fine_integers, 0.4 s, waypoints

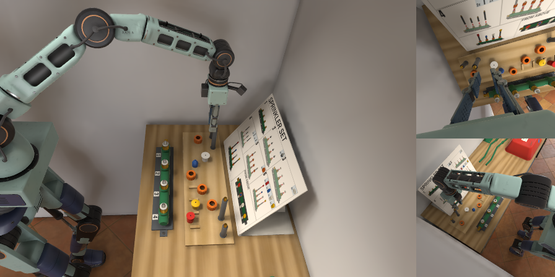R 629 213 176, -1 -1 -100, 1 -100 1, 30. Base. Camera 507 -563 912, 10 69 -72, 100 -6 8
62872,21320,17579,31320,146,-158,2999,0,0,0

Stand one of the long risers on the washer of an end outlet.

64722,24233,16603,31433,181,-33,3000,-15,-10,0
